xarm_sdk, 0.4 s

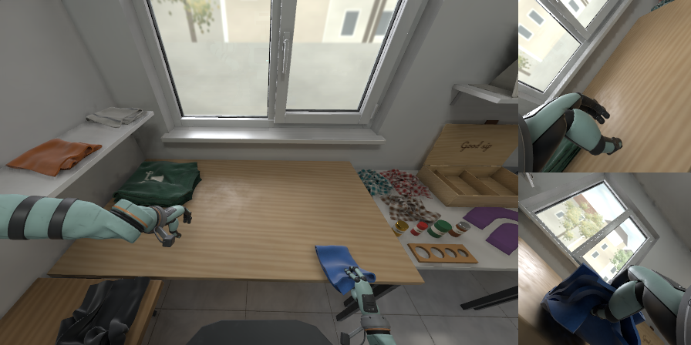R 290 -287 927, 82 -3 -57, 57 -2 82, 6, tips 12 24 105, 19 42 105, 4 43 105. L 375 236 1052, 0 0 -100, -98 21 0, 36, tips 13 -15 105, 18 -64 105, 3 -64 105. Base. Head 0 40. Camera 82 1 1532, 76 0 -65, 0 -100 0
right.set_servo_cartesian([289.9, -287.3, 927.1, 124.6, 0.1, 88.2])
right.set_gripper_position(64)
right.move_thumb(12.4, 23.9, 105.2)
right.move_index(18.5, 42.0, 105.5)
right.move_middle(4.4, 43.3, 105.4)
left.set_servo_cartesian([375.5, 235.9, 1052.2, -179.8, 0.1, -102.3])
left.set_gripper_position(381)
left.move_thumb(12.7, -15.3, 104.7)
left.move_index(17.8, -64.0, 105.2)
left.move_middle(3.3, -64.1, 105.2)
base.move(0.0, 0.0, 0.0)
head.move(-0.1, 40.1)

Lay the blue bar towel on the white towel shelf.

right.set_servo_cartesian([314.5, -287.3, 962.2, 130.5, -0.1, 88.3])
right.set_gripper_position(0)
right.move_thumb(14.5, 48.6, 96.5)
right.move_index(16.2, 26.6, 97.9)
right.move_middle(4.3, 35.6, 101.4)
left.set_servo_cartesian([375.7, 236.0, 1052.1, -179.8, 0.0, -102.3])
left.move_thumb(12.7, -14.9, 104.7)
